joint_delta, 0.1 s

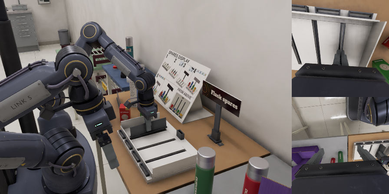R joints -21 -46 -15 111 -33 102 -3, 165 -381 293, 20 0 -98, 0 100 0, 110. L joints -14 44 21 98 -40 56 59, 439 7 55, 4 0 -100, -1 100 0, 2. Torso joints 466. Base. Camera 64 -886 667, 35 84 -43, 92 -39 -3

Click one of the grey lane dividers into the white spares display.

L501504498504496494498498
